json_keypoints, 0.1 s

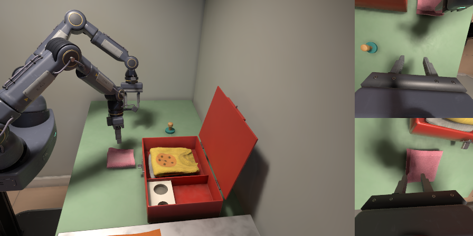R 449 79 92, 4 -21 -98, 18 -96 21, 36. L 518 276 168, 0 -28 -96, -100 0 0, 51. Base. Camera 510 -936 815, 18 84 -51, 98 -17 7
{"right": {"points": [444.5, 103.8, 208.9, 444.3, 106.1, 85.7, 454.5, 52.1, 97.5]}, "left": {"points": [518.2, 309.6, 283.3, 482.8, 276.3, 167.9, 553.6, 276.4, 167.9]}, "base": [0.0, 0.0, 0.000]}

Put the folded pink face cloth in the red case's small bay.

{"right": {"points": [438.2, 91.1, 215.8, 434.5, 99.0, 92.4, 453.5, 42.8, 102.9]}, "left": {"points": [518.3, 309.9, 283.1, 483.0, 276.6, 167.8, 553.8, 276.8, 167.8]}}
